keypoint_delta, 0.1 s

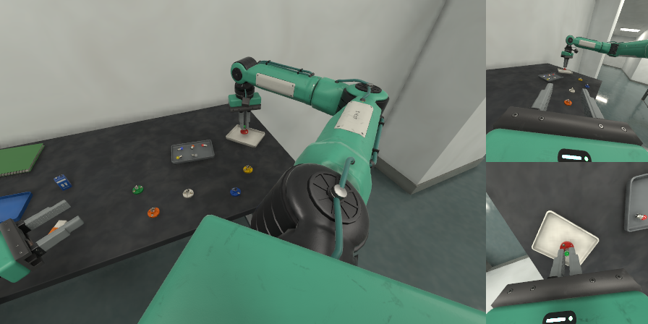R 6 478 736, 0 100 0, -98 0 -21, 9. L -366 399 272, 63 0 78, 78 -1 -63, 56. Camera 534, 0 67 74, 100 0 0

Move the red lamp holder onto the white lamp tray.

R499505500497500500505500501 L500500500
